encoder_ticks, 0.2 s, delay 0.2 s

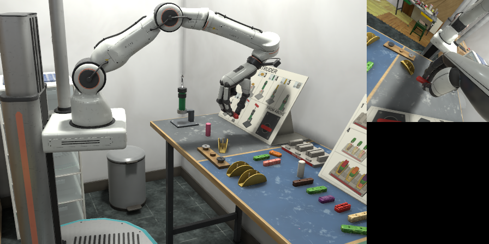R joints -2 48 62 -54 137 126, 616 -7 120, -1 -1 -100, -100 -9 1, 10, tips 21 52 176, 34 83 177, 9 84 177, -15 61 79, -31 59 72. Torso joints 466. Base. Camera 179 -1395 549, 16 94 -32, 99 -16 1
2022,2592,2755,1436,3607,3477,10,21,52,176,34,83,177,9,84,177,-15,61,79,-31,59,72,466,0,0,2048

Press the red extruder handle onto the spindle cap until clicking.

1950,2479,2846,1422,3665,3481,0,25,86,162,31,66,171,8,68,170,-15,62,79,-30,59,73,466,0,0,2048
